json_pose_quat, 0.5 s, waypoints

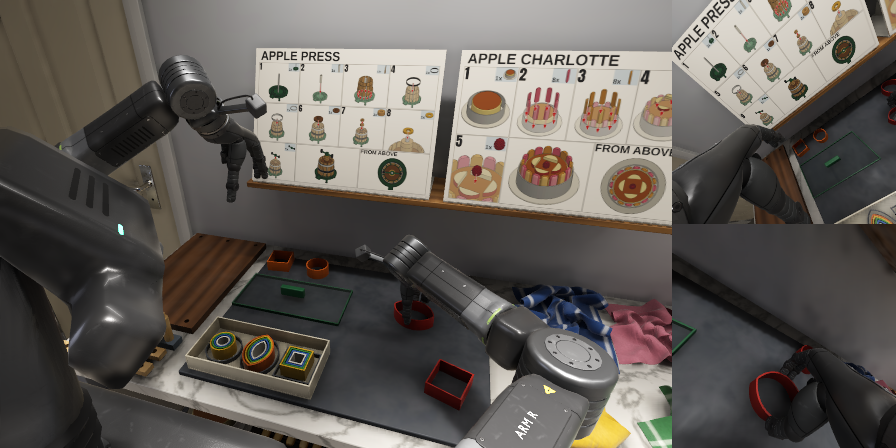R 638 -177 905, 0 0 -100, 98 -22 0, 61, tips 15 9 124, 24 85 125, 6 86 125, -10 41 64, -21 40 58. L 554 151 1205, 0 0 -100, -100 0 0, 96, tips 15 12 123, 23 -106 124, 6 -106 125, -10 -40 66, -21 -39 60. Base. Camera -76 -231 1505, 83 27 -48, 30 -95 -2
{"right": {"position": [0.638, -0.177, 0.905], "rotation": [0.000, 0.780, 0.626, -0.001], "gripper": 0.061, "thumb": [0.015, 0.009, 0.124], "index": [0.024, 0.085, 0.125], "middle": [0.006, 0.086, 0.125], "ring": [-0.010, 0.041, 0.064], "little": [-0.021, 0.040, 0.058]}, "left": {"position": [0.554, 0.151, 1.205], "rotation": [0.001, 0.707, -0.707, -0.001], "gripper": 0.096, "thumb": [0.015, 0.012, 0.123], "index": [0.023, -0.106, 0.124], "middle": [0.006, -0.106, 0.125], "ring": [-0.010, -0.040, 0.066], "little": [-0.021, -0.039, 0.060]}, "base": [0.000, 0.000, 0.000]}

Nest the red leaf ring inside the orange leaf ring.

{"right": {"position": [0.629, -0.165, 0.957], "rotation": [0.001, 0.776, 0.631, -0.003], "gripper": 0.046, "thumb": [0.016, 0.028, 0.122], "index": [0.024, 0.075, 0.124], "middle": [0.006, 0.076, 0.124], "ring": [-0.010, 0.040, 0.060], "little": [-0.020, 0.040, 0.054]}, "left": {"rotation": [0.000, 0.707, -0.707, -0.002], "ring": [-0.010, -0.041, 0.066], "little": [-0.021, -0.038, 0.060]}}
